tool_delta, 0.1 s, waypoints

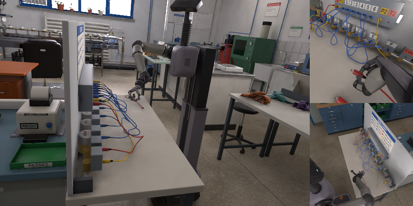R -82 453 1320, 22 85 -48, -91 0 -42, 2, tips 15 28 90, 15 47 92, 6 38 53, -8 35 48. Base. Camera 1352, 3 32 95, 99 -10 0

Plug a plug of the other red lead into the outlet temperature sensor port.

R500500500501500501498t502515492i504485490m500500500r500500500 B498548499
